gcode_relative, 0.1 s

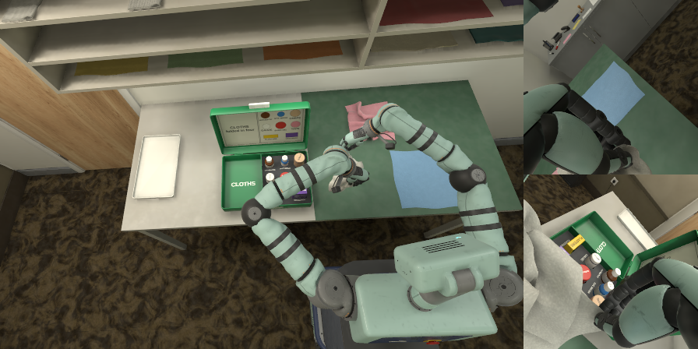R 583 86 269, 0 1 -100, 1 100 1, 0, tips 14 38 102, 16 50 104, 5 46 104. L 445 86 266, 0 0 -100, 0 100 0, 0, tips 11 -26 104, 18 -37 104, 2 -39 106. Base. Camera 94 363 1209, 40 5 -92, -3 -100 -7

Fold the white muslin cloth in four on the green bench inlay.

T1 G91 G1 X-5.9 Y0.4 Z6.3 A0.5 B-0.2 C-0.6 S0.0
T2 G91 G1 X-3.6 Y1.6 Z2.7 A0.0 B0.0 C0.0 S0.5
